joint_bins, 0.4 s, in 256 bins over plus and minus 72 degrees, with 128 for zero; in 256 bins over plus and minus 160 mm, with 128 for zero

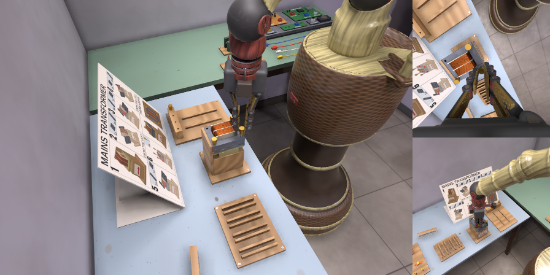R joints -27 6 39 93 0 42 -42, 495 240 193, 0 0 -100, -93 36 0, 13. Torso joints 250. Base. Camera 669 705 680, -11 -67 -73, -97 22 -6

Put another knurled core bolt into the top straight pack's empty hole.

128 129 129 128 128 126 128 15 128 128 128 128
